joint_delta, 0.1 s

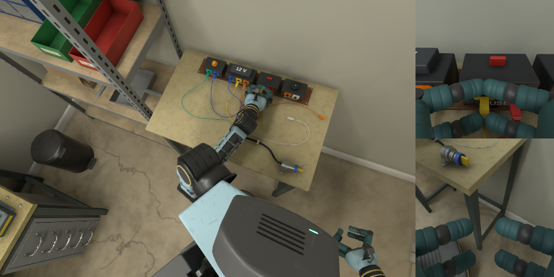R joints -57 63 22 140 94 -35 35, 315 -165 81, 35 74 -57, 91 -42 0, 18, tips 19 -17 109, 19 17 109, -19 17 109, -19 -17 109. L joints -20 3 13 119 -24 -35 123, 481 416 50, 82 46 -35, 49 -87 0, 0, tips 19 5 110, 19 -7 111, -19 -8 108, -19 8 108. Torso joints 680. Base. Camera 73 74 983, 9 32 -94, 79 -60 -13

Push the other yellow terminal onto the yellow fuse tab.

R499498502500502499498500t500500500i500500500m500499500r500500500 L490491499507488508504500t500496497i500507495m500504498r500495498 B500500500
